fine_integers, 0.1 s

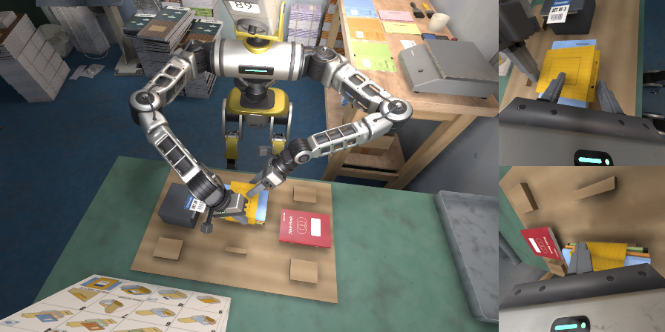R 548 0 75, 3 50 -87, -6 -86 -50, 0. L 435 16 83, 26 -66 -70, -91 7 -41, 60. Base. Camera 847 43 790, -58 -5 -81, -9 100 0
54845,-49,7474,-26176,909,-247,0,43491,1604,8300,16839,-21171,10910,6004,0,0,0

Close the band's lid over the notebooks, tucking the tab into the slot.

54853,-49,7471,-26174,910,-241,0,43748,1624,8171,16934,-20925,10375,5967,-8,-1,0
